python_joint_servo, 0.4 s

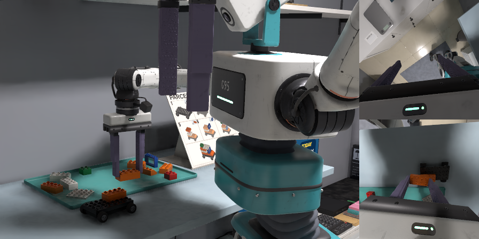R joints 74 76 -73 134 88 -94 -51, 320 -297 111, -1 0 -100, 95 31 -1, 62. L joints -6 133 24 82 132 -107 10, 372 427 428, 0 0 -100, 0 -100 0, 128. Torso joints 387. Base. Camera 537 1010 507, -26 -95 -18, -96 27 2
right.servo_j([1.283, 1.324, -1.266, 2.330, 1.544, -1.642, -0.892])
right.gripper.move(0.062)
left.servo_j([-0.103, 2.324, 0.414, 1.427, 2.310, -1.867, 0.178])
left.gripper.move(0.128)
torso.move(0.387)
base.move(0.000, 0.000, 0.000)

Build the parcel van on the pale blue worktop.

right.servo_j([1.272, 1.163, -1.320, 2.262, 1.467, -1.625, -0.997])
right.gripper.move(0.052)
left.servo_j([-0.103, 2.322, 0.414, 1.427, 2.310, -1.867, 0.177])
